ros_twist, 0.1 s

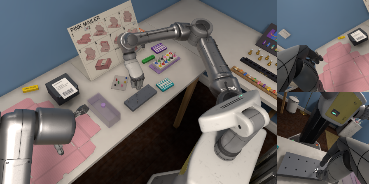R 514 -227 85, -5 2 -100, -84 53 6, 4, tips 16 36 135, 17 65 136, 7 47 80, -11 44 71. L 509 282 334, 0 0 -100, -100 0 0, 104, tips 9 10 133, 25 -112 135, 6 -113 135, -11 -113 131. Camera 143 417 977, 30 -54 -78, -82 -56 7

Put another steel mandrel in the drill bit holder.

right_twist: {linear: {x: -0.002, y: 0.028, z: -0.010}, angular: {x: 0.00, y: 0.00, z: 0.00}}
right_gripper: {position: 0.004}
right_thumb: {thumb_x: 0.000, thumb_y: 0.000, thumb_z: 0.000}
right_index: {index_x: 0.000, index_y: 0.000, index_z: 0.000}
right_middle: {middle_x: 0.000, middle_y: 0.000, middle_z: 0.000}
right_ring: {ring_x: 0.000, ring_y: 0.000, ring_z: 0.000}
left_twist: {linear: {x: 0.000, y: 0.000, z: 0.000}, angular: {x: 0.00, y: 0.00, z: 0.00}}
left_gripper: {position: 0.104}
left_thumb: {thumb_x: 0.000, thumb_y: 0.000, thumb_z: 0.000}
left_index: {index_x: 0.000, index_y: 0.000, index_z: 0.000}
left_middle: {middle_x: 0.000, middle_y: 0.000, middle_z: 0.000}
left_ring: {ring_x: 0.000, ring_y: 0.000, ring_z: 0.000}
